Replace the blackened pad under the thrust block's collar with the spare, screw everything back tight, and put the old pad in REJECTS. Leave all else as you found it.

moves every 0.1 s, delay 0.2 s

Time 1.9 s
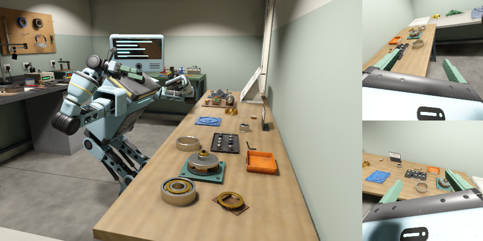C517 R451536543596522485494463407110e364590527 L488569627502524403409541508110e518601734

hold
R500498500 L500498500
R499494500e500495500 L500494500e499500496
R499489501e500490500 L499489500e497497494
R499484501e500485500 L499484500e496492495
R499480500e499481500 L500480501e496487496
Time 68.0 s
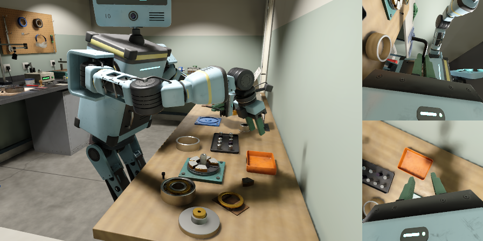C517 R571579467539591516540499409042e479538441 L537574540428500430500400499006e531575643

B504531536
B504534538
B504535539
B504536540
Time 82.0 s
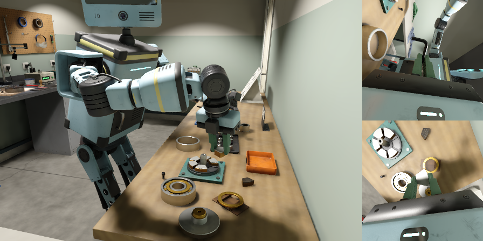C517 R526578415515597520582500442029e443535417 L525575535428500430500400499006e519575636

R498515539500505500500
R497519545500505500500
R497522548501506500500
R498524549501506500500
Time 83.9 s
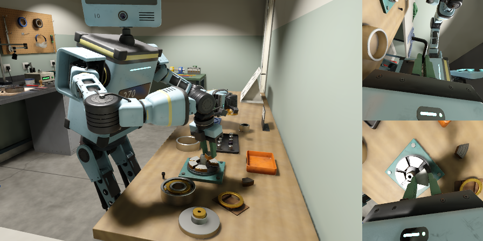C517 R525601457518597518570500429029e443548419 L525574535428500430500400499006e519575636

R505517501
R503518500500500499500
R502516500
R500514500
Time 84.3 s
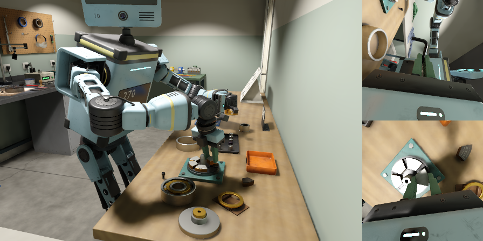C517 R526607457518597517571499430029e445550421 L525575535428500430500400499006e519575636

R500511500
R500507500
R500505500
R500503500
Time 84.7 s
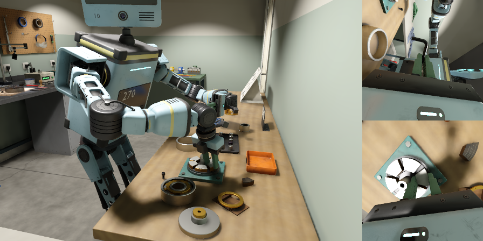C517 R527613457519597517571499430029e445553421 L525574535428500430500400499006e519575636

hold
hold
R500502500500500500510
R500502500500500500504
hold
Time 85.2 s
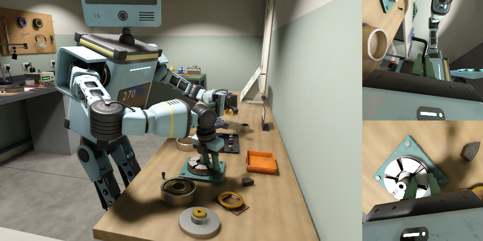C517 R527613457519597517571499430029e445553421 L525574535428500430500400499006e519575636

R497501503
R498498501
R498495500
R496487499
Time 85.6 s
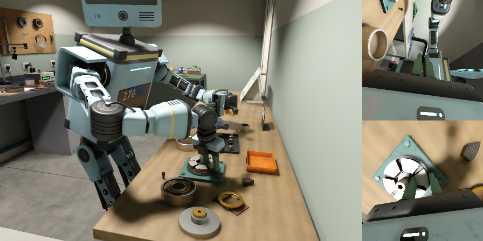C517 R527614457519597517571499429032e445553422 L525575535428500430501400499006e519575636

R494476497
R492469494
R492466490e493481491
R491470484499500502531
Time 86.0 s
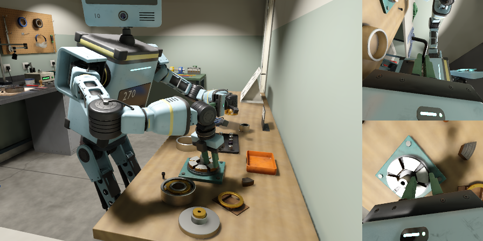C517 R525607456519597517571499429033e443550419 L525574535428500430500400499006e519575636

R490476475498501503500
R489485466498502503500
R487495456497503504500
R487502450496503505500
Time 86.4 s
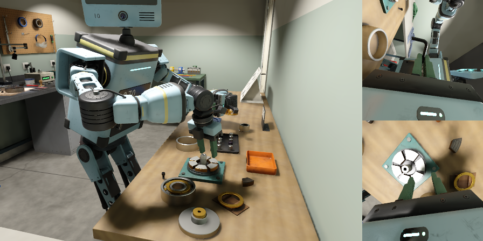C517 R521595448517597515570499429058e438543416 L525575535428500430500400499006e519575636

R487505450496503505500
R487507450496503504500
R487509450496503504500
R487512450496504505500
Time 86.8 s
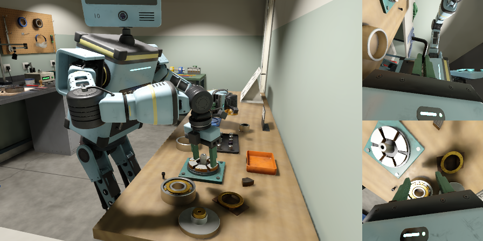C517 R516595429511599510567500426064e434542414 L525575535428500430500400499006e519575636

R487514451496504505500
R488515453496503504500
R489515456496503504500
R491512464496502503500
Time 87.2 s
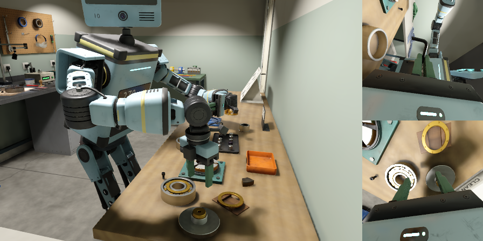C517 R510600408505600505563501423064e431542413 L525574535428500430500400499006e519575636

R494509475497502502500
R497505486
R499502495
hold
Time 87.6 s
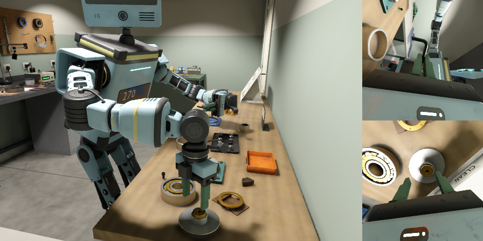C517 R505605392500600500560500420064e432543413 L525574535428500430500400499006e519575636

hold
hold
hold
R503505500
R506511500
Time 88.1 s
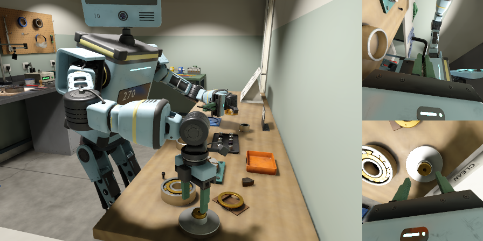C517 R505606391500600499560500420064e432543413 L525574535428500430500400499006e519575636

R508517501
R507520501
R505520500
R502516499
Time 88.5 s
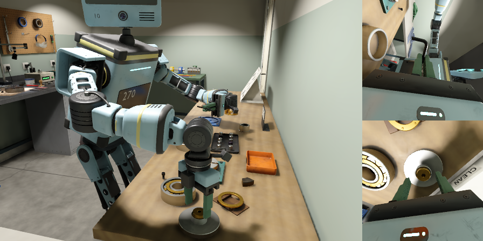C517 R508612391500600499560500420064e436546415 L525575535428500430500400499006e519575636

R500511500
R500507500
hold
hold
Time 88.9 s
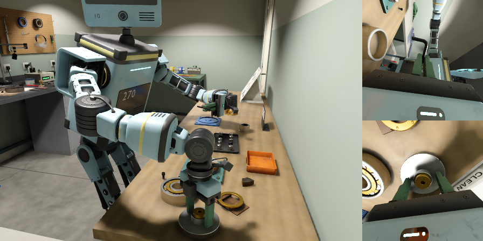C517 R508618391500600499560499420064e437548416 L525574535428500430500400499006e519575636

R500501500500500500460
R500501500500500500460
R500500500499500500460
R500500500500500500460
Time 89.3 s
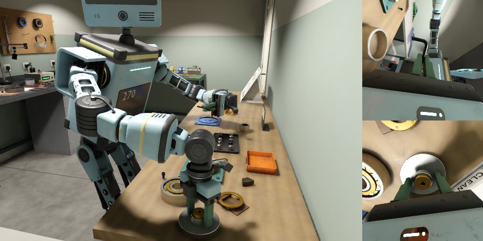C517 R508618391500600499560500420052e437549416 L525574535428500430500400499006e519575636

R500500500500500499490
R500500500500500499490
R500500500500500500490
hold
hold
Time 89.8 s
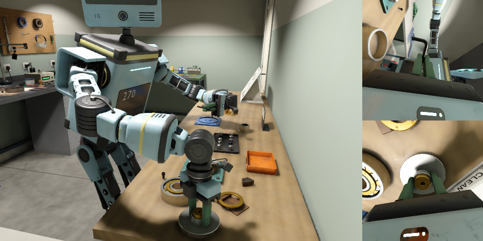C517 R508618391500600499560499420043e437549416 L525574535428500430500400499006e519575636

hold
R500499500
R500497500
R500494500
R500489500
R500483500
R501478503
R501474506e496487496
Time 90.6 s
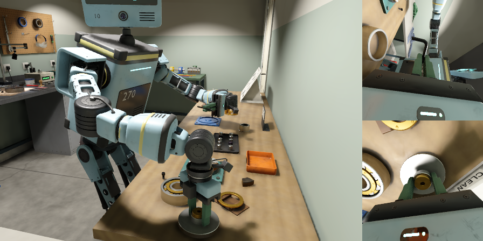C517 R508617391499600499560500420043e437548416 L525575534428500430500400499006e519575636

R501474512e496487496
R502475516e496490497
R502479523e497493498
R503481528e498494498
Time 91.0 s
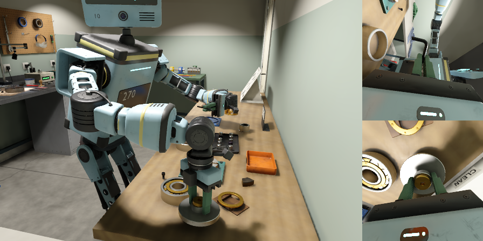C517 R509608393500600499560499420043e435544414 L525574535428500430500400499006e519575636

R504483533e500495499
R505486537e502496500
R505487540e504497501
R505488541e506498502
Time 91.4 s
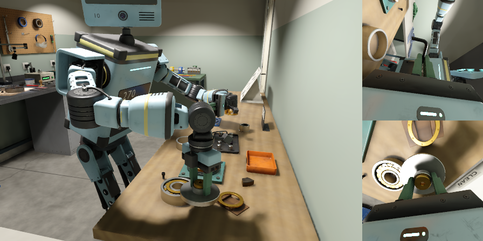C517 R511601407500600499560499420043e435541414 L525575535428500430500400499006e519575636

R505488541499499500500e509498503
R505488541e511498504
R505489541500500500500e512498505
R505490541e514498507
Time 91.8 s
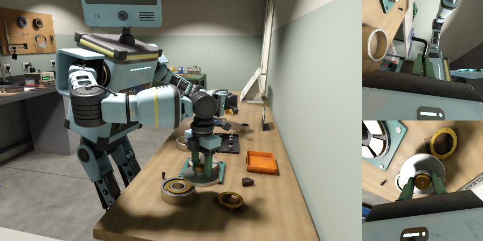C517 R513598424500600498561499421043e438541415 L525575535428500430500400499006e519575636

R505491541e515499508
R505493541e517499509
R505495540e518500509
R505495538e518500510
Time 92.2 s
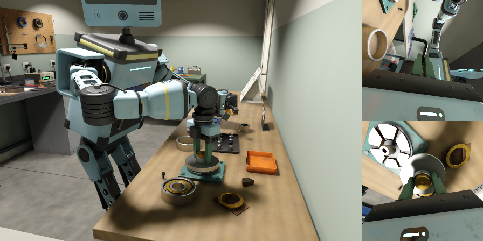C517 R516595442500600499560499420043e444541418 L525574535428500430500400499006e519575636

R504496534e517501511
R504497529500500500500e515501510
R502499524e512501509
R501500518e509501507
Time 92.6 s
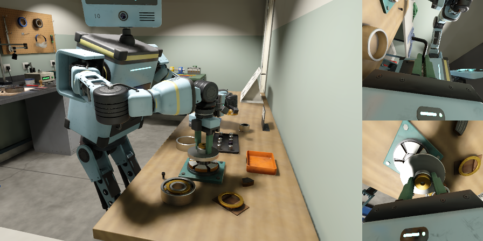C517 R518595457500600499560499420043e451542423 L525574535428500430500400499006e519575636

R501498512e506500505
R500500507e504501503
Re502499501
hold
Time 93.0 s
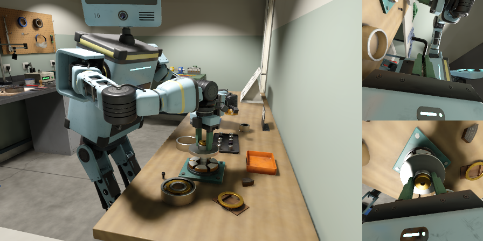C517 R519596464500600499560499420043e454543425 L525575535428500430500400499006e519575636

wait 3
R500496501
hold
R500497501
R500498501
R500500501500500499500
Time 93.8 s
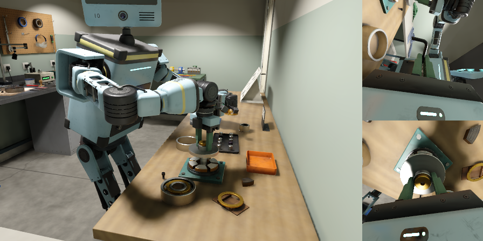C517 R519597465500600499560499420043e454543425 L525575535428500430500400499006e519575636

R500503501
R500505501501500499500
R500506501
R500507500
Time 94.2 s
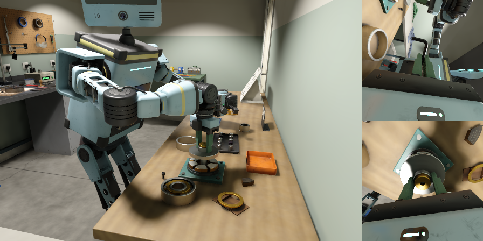C517 R520600465501600499560499420043e454545425 L525575535428500430500400499006e519575636

R500509501
R500509501
R500507501
R500504501
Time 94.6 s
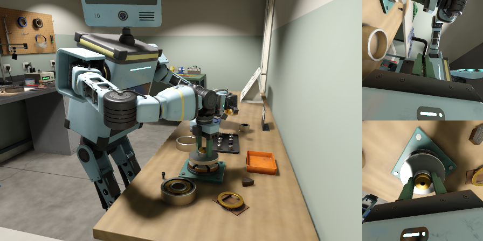C517 R520605465501600500560499420043e453547426 L525575535428500430500400499006e519575636

R500502501
hold
hold
hold
